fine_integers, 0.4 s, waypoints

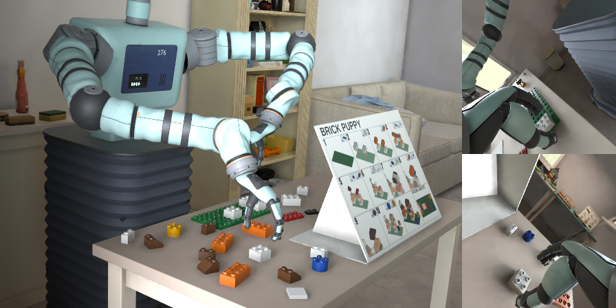R 659 -185 63, -1 -1 -100, 100 -7 0, 66, tips 13 0 104, 17 79 106, 3 79 105. L 401 105 103, 0 0 -100, 6 100 0, 42, tips 13 -12 105, 18 -67 106, 4 -67 106. Base. Camera 1331 -1106 467, -62 75 -22, 76 65 5
65943,-18478,6252,22978,21365,-181,6641,1291,18,10446,1726,7907,10566,336,7933,10540,40124,10495,10269,1010,31398,-4,4248,1293,-1173,10461,1756,-6670,10557,352,-6692,10570,0,0,0

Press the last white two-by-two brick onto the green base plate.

66014,-18354,2555,22950,21339,-92,3183,1289,1895,10446,1725,6073,10564,338,5909,10545,40141,10490,10252,1010,31401,11,4252,1290,-1186,10462,1752,-6692,10558,356,-6700,10566,-4,-13,-1
